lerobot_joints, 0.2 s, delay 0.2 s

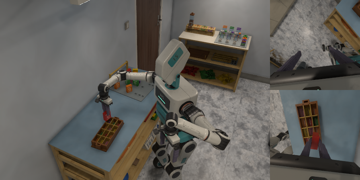R joints 80 44 -69 89 -97 105 17, 506 -258 195, -1 -1 -100, 44 -90 0, 29. L joints 156 75 -123 109 -64 115 -145, 330 399 376, 0 0 -100, 0 -100 0, 128. Torso joints 392. Base. Camera 830 1096 1481, -31 -73 -61, -91 41 -2
{"right_j1.pos": 80.4, "right_j2.pos": 43.9, "right_j3.pos": -69.3, "right_j4.pos": 89.5, "right_j5.pos": -96.9, "right_j6.pos": 104.7, "right_j7.pos": 17.4, "right_grip.pos": 22, "left_j1.pos": 156.1, "left_j2.pos": 75.1, "left_j3.pos": -122.7, "left_j4.pos": 108.6, "left_j5.pos": -64.5, "left_j6.pos": 115.0, "left_j7.pos": -145.4, "left_grip.pos": 100, "t1.pos": 392.0, "forward.pos": 0.0, "left.pos": 0.0, "turn_left.pos": 0.0}

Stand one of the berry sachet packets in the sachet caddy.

{"right_j1.pos": 83.8, "right_j2.pos": 30.0, "right_j3.pos": -75.4, "right_j4.pos": 76.1, "right_j5.pos": -98.1, "right_j6.pos": 100.1, "right_j7.pos": 3.4, "right_grip.pos": 21, "left_j1.pos": 156.2, "left_j2.pos": 75.0, "left_j3.pos": -122.6, "left_j4.pos": 108.5, "left_j5.pos": -64.3, "left_j6.pos": 115.1, "left_j7.pos": -145.4, "left_grip.pos": 100, "t1.pos": 391.6, "forward.pos": 0.0, "left.pos": 0.0, "turn_left.pos": 0.0}
